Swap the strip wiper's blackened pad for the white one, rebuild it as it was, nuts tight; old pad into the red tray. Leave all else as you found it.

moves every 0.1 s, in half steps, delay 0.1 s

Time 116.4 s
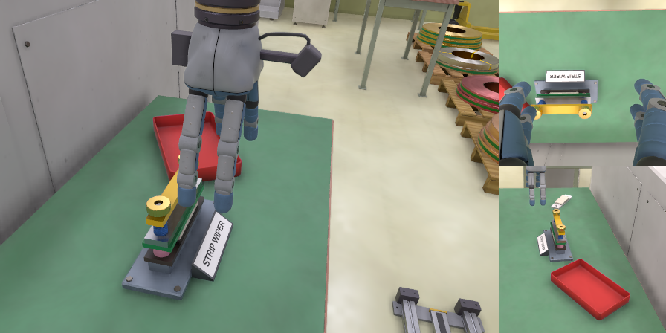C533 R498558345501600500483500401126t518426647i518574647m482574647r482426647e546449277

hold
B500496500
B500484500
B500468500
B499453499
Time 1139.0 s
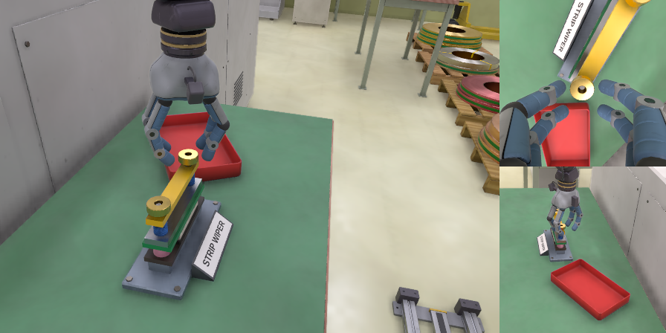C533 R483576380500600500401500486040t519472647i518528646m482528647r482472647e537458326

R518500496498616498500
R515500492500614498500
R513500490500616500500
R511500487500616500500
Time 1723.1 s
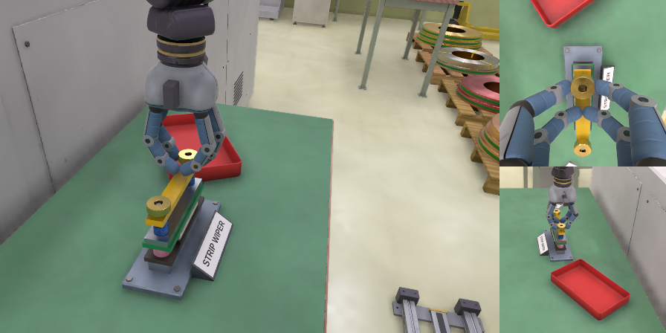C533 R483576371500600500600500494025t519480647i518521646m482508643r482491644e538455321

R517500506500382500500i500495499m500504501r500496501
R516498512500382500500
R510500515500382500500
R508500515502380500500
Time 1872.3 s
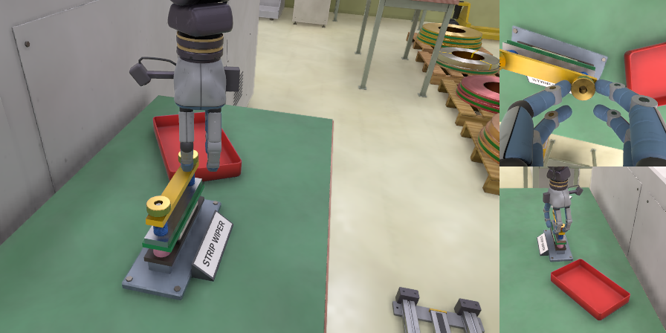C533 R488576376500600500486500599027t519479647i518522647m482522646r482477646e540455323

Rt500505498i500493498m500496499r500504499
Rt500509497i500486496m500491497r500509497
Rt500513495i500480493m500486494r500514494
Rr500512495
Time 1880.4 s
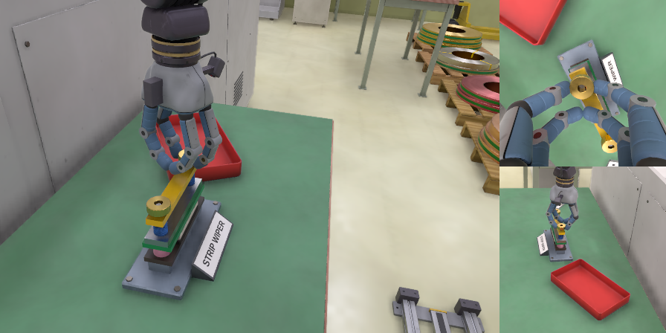C533 R481577372500600500585500447024t518479646i518520646m482507642r482493642e537456321

R508498497500438500500
R512498499502414500500
R516500500502394500500
R518500502502384500500
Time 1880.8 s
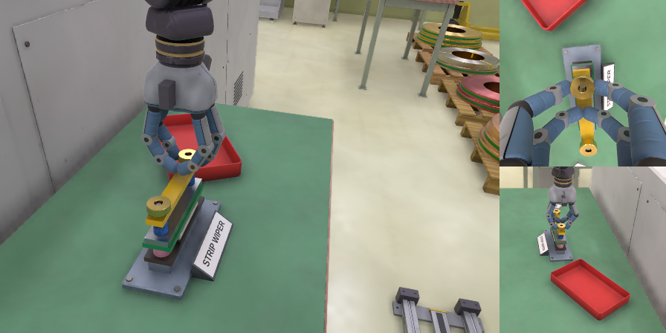C533 R483576371500600500600500494024t519480646i518520646m482506642r482493642e538455321

R517500504500380500500
R515498508500380500500
R512498515500380502500
R510500515500382502500
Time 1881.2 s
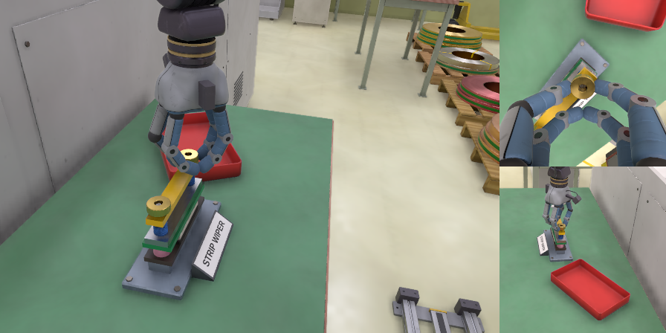C533 R486576373500600500572500569024t519480646i518520646m482506642r482493642e540455321

R506500515502382500500
R506500515502380500500
R500500518502380500500
R500500516500380500500
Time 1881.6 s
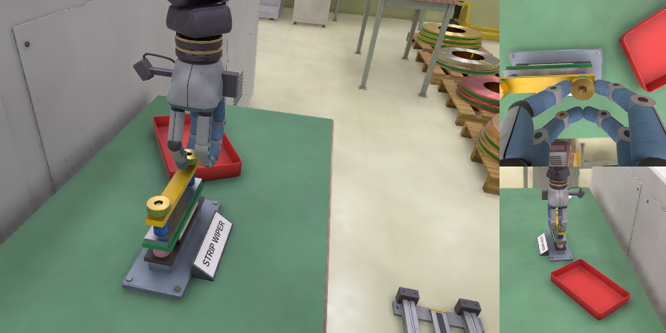C533 R487576376500600501509500600024t519481646i518520646m482506642r482493642e540455322

R494500517500380500500t499510497i500483494m500498499r500502499
R491500513500380500500
R489500513502380500500
R485500510502382500500t499510497i500484495m500499500r500501500
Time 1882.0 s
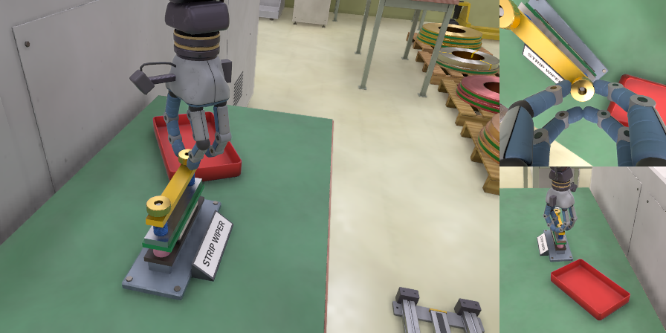C533 R486576379500600500425500566024t519480646i518520646m482507642r482493642e539457325

R485500508502380500500t499509497i500485495r500501500
R484500504500380500500i501486496m500501500r500499500
R482500498500380500500t499508497i501487496m500501500r500499500
R482500498502382502500i501488497m500502501r500498501
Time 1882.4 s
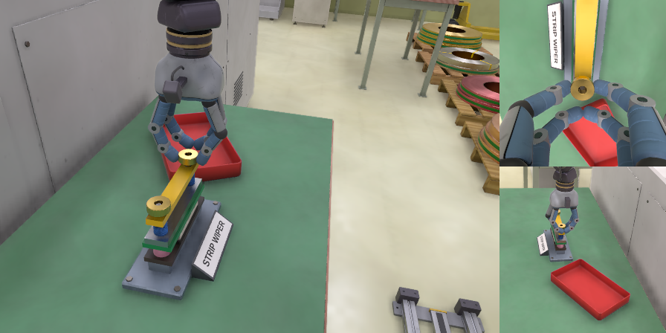C533 R483576380500600500400500500024t519480646i518520646m482507643r482493642e537458326

R483500492502382500500t500507498i501489497m500502501r500498501
R485500490502380500500t500508497i501488496m500501500
R488500485500380500500r500500499
R492500483500382502500
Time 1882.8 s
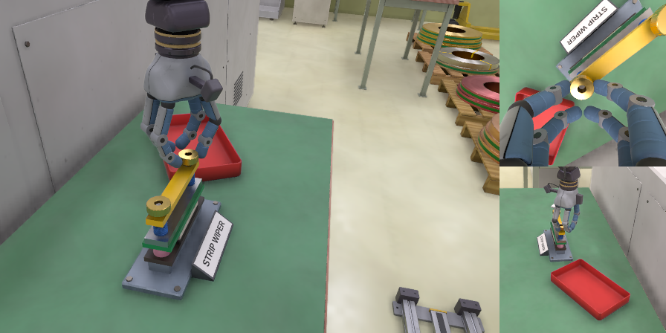C533 R480576378500600500440500420024t519479646i518520647m482509643r482491643e535458325

R492500483500382502500t499509497i501487496m500499500r500501500
R498500482502380500500t499511496i501484494m500496499r500503499
R500500484502384500500t499513496i501484494m500495498r500504499
R502500486500404500500i501484494
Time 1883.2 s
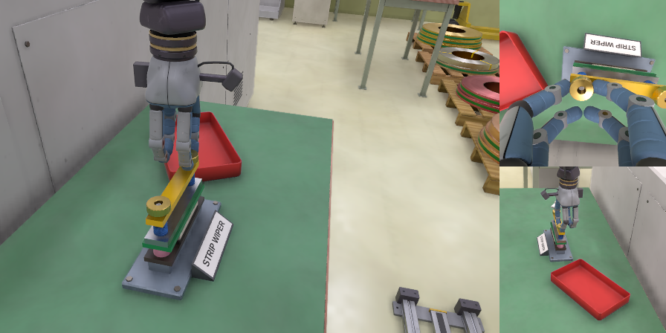C533 R479576375500600500508500400024t519479646i518519647m482508643r482492643e535458324

R505500489500430500500t499512496i501484494m500498499
R501500494500460500500t499511496i501485494r500501499
Rt499510497i501486495m500501500r500501500
Rt499509497i501487496r500499501
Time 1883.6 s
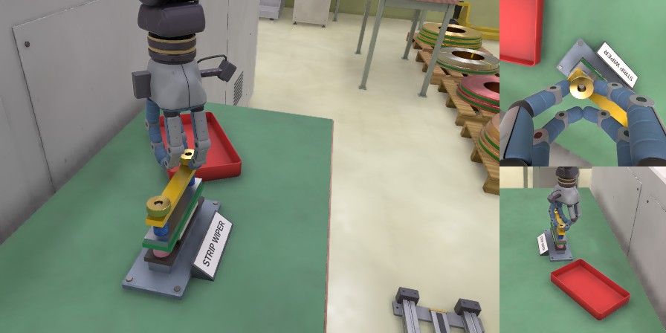C533 R480576373500600500558500418024t519479646i518519646m482506642r482493642e536457322

Ri502487496
Rt499507498i501491497
R500500500500504500500t500502499i500497499r500500499
R500500502500512500500t501500500i500500499
R498500504500528500500t500499500i500501500m500501500
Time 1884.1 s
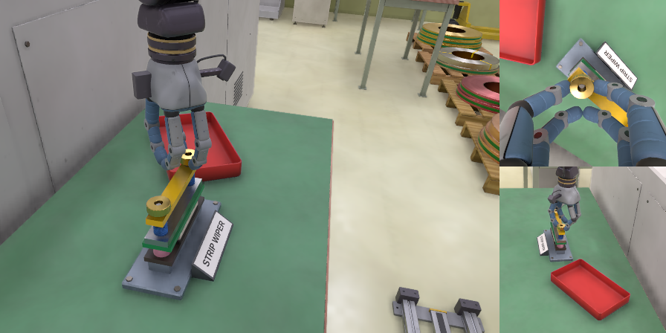C533 R480576373500600500556500417025t519479647i518520647m482507642r482492643e536457322

R497500506500546500500r500499500
R497500510500572500500t500499500i500501500m500502500r500498500
R498500514498596500500t500497500i500503500m500504501r500496501
R500500516498610500500t500493500i500506500m500511502r500489502
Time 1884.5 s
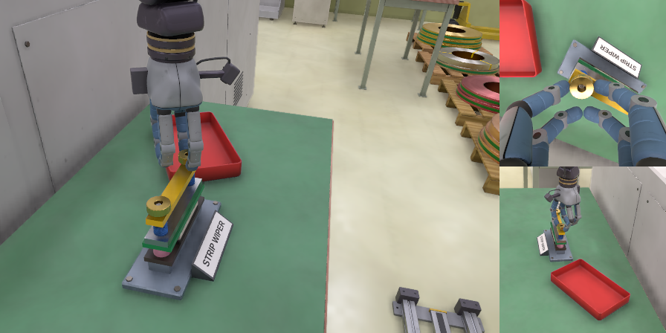C533 R479576375500600500520500402029t519477647i518522647m482509642r482491642e535458324

R502500518500614500500i500506500m500515503r500485503
R506500515500614500500t500497500m500515503r500486503
R508500515500614500500r500490503
R512500513498614500500t500501500m500506502
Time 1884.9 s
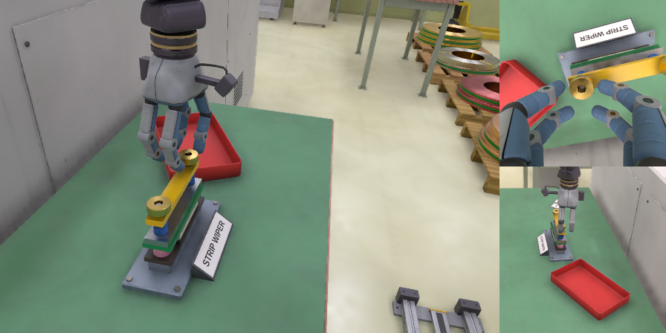C533 R479576378500600500453500412040t519471647i518527647m482521645r482478645e535458325

R513502511498614500500r500497501
R517500506498614500500r500498500
R517500504500612498500m500501500
R518500502500612498500
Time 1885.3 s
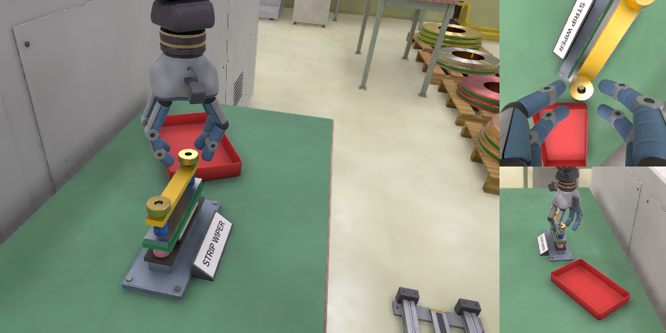C533 R482576380500600500402500482040t519471647i518528647m482527647r482473647e537458326

R516502498500614500500
R515500494498614500500
R515500490498614500500
R513500488500614500500
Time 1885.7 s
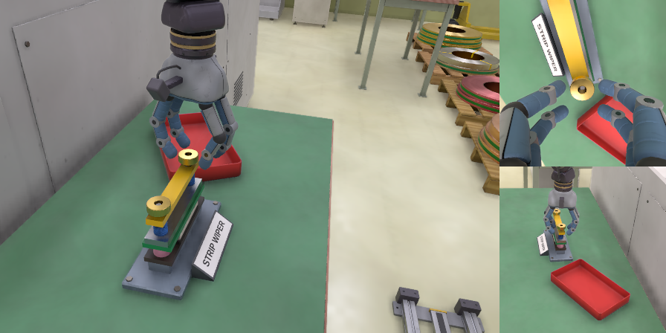C533 R486576379500600500418500558040t519471647i518528647m482528647r482472647e539457325

R509498487500606500500
R505500489500568500500
R502500496500528500500
hold
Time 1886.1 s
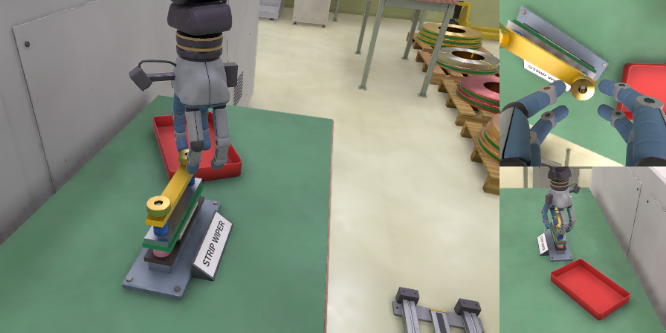C533 R488576377500600500465499594040t519471647i518528647m482528647r482472647e540456323

hold
Rt500503500i500498500m500498500r500502500
Rt500506500i500495500m500495500r500505500
hold
Rt500506500i500495500m500495500r500505500
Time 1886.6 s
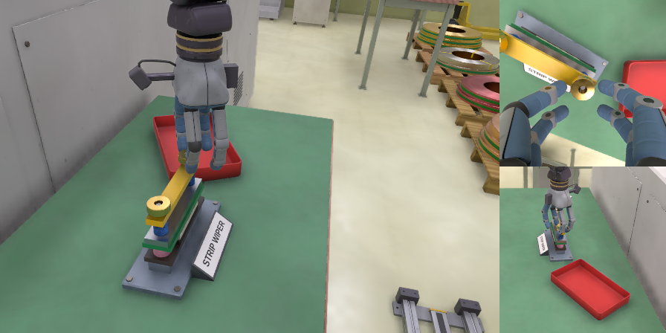C533 R487576377500600500466500594034t519475647i518525647m482525647r482475647e540456323

Rt500506500i500495500m500495500r500505500
Ri500495500m500495500r500505500
Rt500503499i500496499m500497499r500503499
Rt500506497i500491497m500493497r500507497
